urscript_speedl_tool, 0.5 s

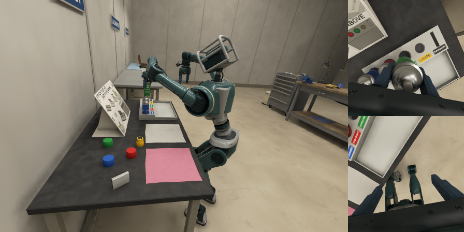R 103 264 1324, 0 100 0, 53 0 85, 110. L -200 313 1308, -21 97 14, 55 0 84, 51. Base. Camera 541, 3 40 92, 100 -8 0

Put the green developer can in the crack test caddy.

speedl(in_tool([0.000, 0.000, 0.000, 0.00, 0.00, 0.00]), a=5) # right
rq_move(0) # right
speedl(in_tool([-0.016, 0.025, 0.121, 0.00, 0.01, 0.08]), a=5) # left
rq_move(159) # left
set_base([0.000, 0.000, 0.000])
